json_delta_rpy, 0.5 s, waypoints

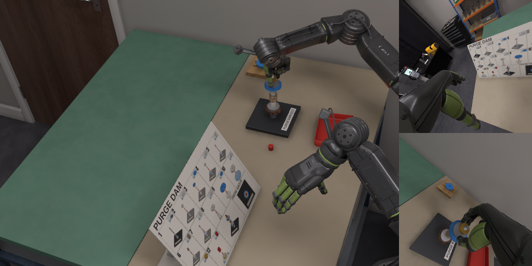R 395 -559 195, 0 2 -100, -57 -82 -1, 33, tips 15 23 124, 23 71 125, 6 71 126, -10 40 66, -21 39 60. L 525 74 364, 0 0 -100, -100 0 0, 96, tips 15 12 123, 21 -106 124, 4 -106 125, -13 -107 122, -28 -104 102. Base. Camera 838 887 1459, -8 -71 -70, -97 21 -10

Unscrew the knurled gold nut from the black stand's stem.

{"right": {"position": {"x": 0.6, "y": 0.4, "z": -3.3}, "rotation": {"roll": 0.0, "pitch": 0.0, "yaw": 0.2}, "grip": 0.32, "thumb": {"thumb_x": 0.1, "thumb_y": 2.8, "thumb_z": 0.0}, "index": {"index_x": 0.0, "index_y": -2.6, "index_z": 0.0}, "middle": {"middle_x": 0.0, "middle_y": -2.6, "middle_z": 0.1}, "ring": {"ring_x": -0.1, "ring_y": -0.1, "ring_z": -0.6}, "little": {"little_x": 0.3, "little_y": 0.4, "little_z": -0.2}}, "left": {"position": {"x": -0.2, "y": 0.8, "z": 0.3}, "rotation": {"roll": 0.0, "pitch": -0.1, "yaw": 0.0}}, "base": {"forward": 0.1, "left": -0.2, "turn_left": 0.0}}
